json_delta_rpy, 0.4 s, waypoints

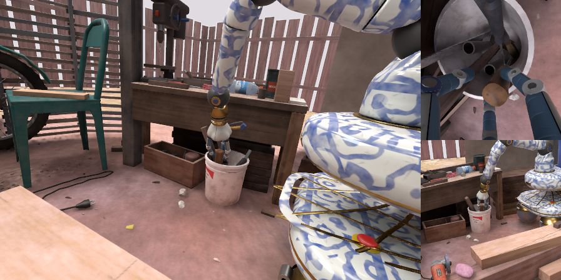R 520 -185 230, 3 -37 -93, -9 92 -37, 40, tips 0 -34 147, 23 11 153, -22 10 153. Camera 213 565 547, 41 -86 -31, -88 -46 10

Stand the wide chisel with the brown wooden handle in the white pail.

{"arm": {"position": {"x": 0.4, "y": 1.3, "z": 7.6}, "grip": 0.44, "thumb": {"thumb_x": 0.0, "thumb_y": -14.2, "thumb_z": 0.0}, "index": {"index_x": 9.9, "index_y": 7.6, "index_z": -4.7}, "middle": {"middle_x": -10.8, "middle_y": 9.0, "middle_z": -4.8}}}
